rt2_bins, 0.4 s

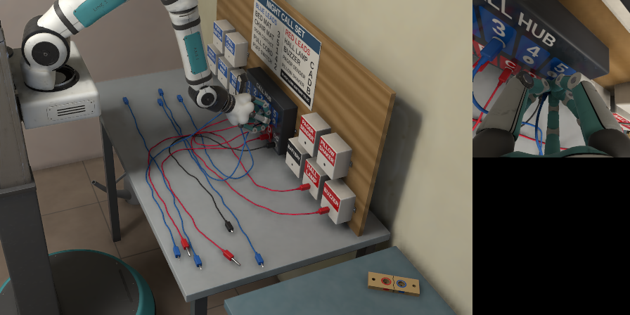R 675 -88 140, 84 -1 -54, -19 -95 -27, 4, tips 0 -8 141, 8 -2 141, 4 7 142, -4 13 143, -11 -11 144. Base. Camera -97 -1507 1201, 34 72 -60, 92 -40 5

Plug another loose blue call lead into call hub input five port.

0 138 128 129 128 128 128 225 128 128 128 128 128 128 128 128 128 128 129 129 128 128 128 128 128 128
